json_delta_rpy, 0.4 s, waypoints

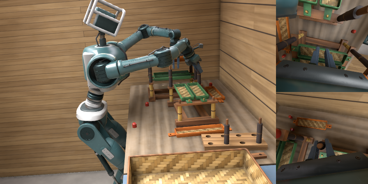R 594 80 1019, 48 22 -85, 43 -90 1, 21. L 461 177 1030, 0 0 -100, -100 0 0, 18. Base. Camera 272 -1648 1478, -4 95 -31, 100 1 -8

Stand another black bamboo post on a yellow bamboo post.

{"right": {"rotation": {"roll": 0.3, "pitch": -0.2, "yaw": 0.0}, "grip": 0.32}, "base": {"forward": 0.0, "left": -0.1, "turn_left": 0.0}}
